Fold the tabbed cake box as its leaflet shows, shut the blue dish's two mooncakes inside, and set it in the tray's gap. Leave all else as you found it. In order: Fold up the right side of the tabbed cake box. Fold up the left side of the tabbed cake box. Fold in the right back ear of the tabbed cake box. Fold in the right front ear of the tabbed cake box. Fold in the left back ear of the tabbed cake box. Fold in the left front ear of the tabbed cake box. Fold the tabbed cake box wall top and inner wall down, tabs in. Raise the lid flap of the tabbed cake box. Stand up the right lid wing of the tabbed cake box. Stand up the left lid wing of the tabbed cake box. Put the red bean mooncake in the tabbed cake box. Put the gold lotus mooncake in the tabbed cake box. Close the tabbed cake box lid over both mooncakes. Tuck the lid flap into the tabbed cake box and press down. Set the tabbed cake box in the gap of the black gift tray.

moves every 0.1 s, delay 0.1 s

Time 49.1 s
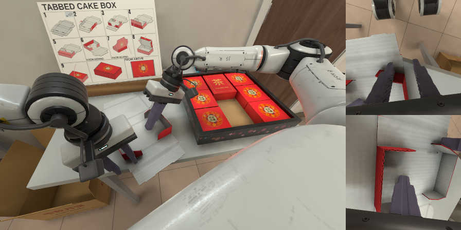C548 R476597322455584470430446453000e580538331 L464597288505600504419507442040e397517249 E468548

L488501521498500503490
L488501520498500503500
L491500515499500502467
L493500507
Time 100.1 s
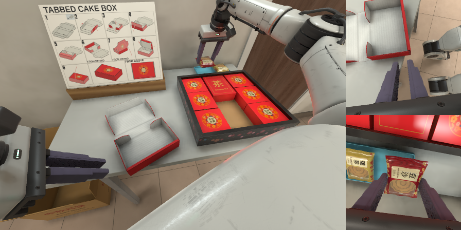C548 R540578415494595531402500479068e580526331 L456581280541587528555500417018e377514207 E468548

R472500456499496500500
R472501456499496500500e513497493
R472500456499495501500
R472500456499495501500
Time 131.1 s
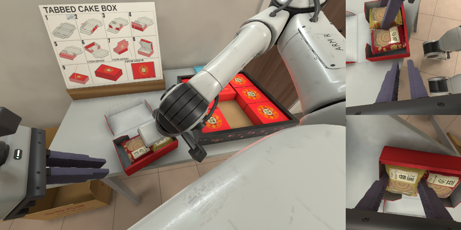C548 R485595312473589537417498445062e559515333 L457581280541587528555500417018e377514207 E468548

hold
R500501500500500499511
hold
hold
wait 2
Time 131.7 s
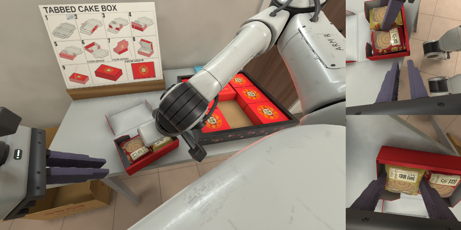C548 R485595312473589537417498445073e559515333 L457581280541587528555500417018e377514207 E468548

R500503501
R500505501501501497500
R500498501
R500488500
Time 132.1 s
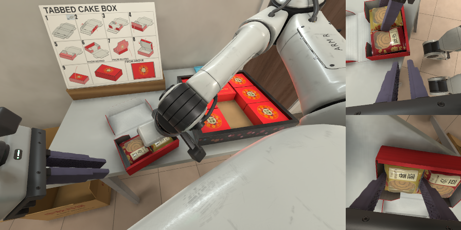C548 R485595312475589537416499445072e557515334 L456581280541587528555500417018e376514207 E468548

R500479500500500499500
R500472501499501499500
R499473506493510500500
R498476511486519500500
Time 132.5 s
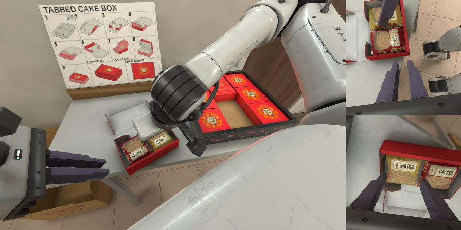C548 R485587312476590537416500446073e559510332 L457581280541587528555500417018e377514207 E468548

R496480515483524500500
R493483517482525499500
R490489520482525499500e497501501 L507500503
R487494522483525500500e494503502 L516500508
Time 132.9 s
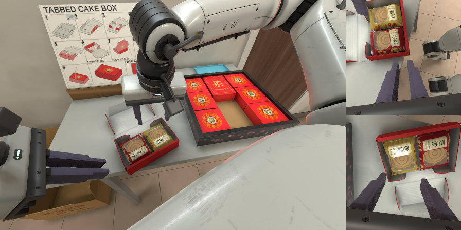C548 R483577318487597520403491478073e562509331 L457581280541587528555500417018e377514207 E468548

R486497522483525500500e492506503 L526501513
R486498522483525500514 L533501516
R486499523483525500500 L536500517
R486499523483525500528 L537501518
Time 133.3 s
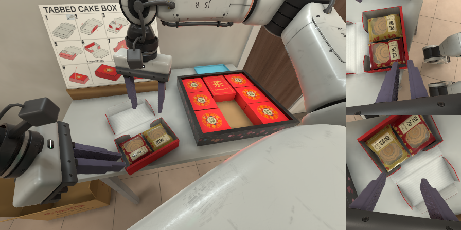C548 R477575328491600497402492519073e558511332 L467581285541587528555500417018e381510220 E468548

R485499522483525500500 L536505518e524492539
R485499522483525500531 L534509517500501499500e525494535
R486500523483525500500 L524511513e519499526
R486501523483525500514 L514511508e511503516
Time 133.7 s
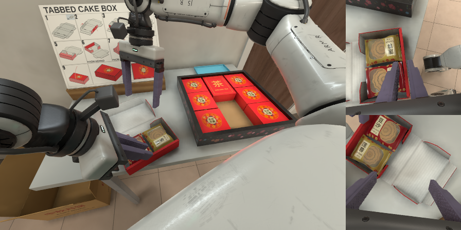C548 R471575337486596474417503556115e552516334 L483583293542587527555500416018e392506238 E468548

R486503522483525500500 L506507504
R486507520484524500500
R490513515491515500500
R494517509498505501500
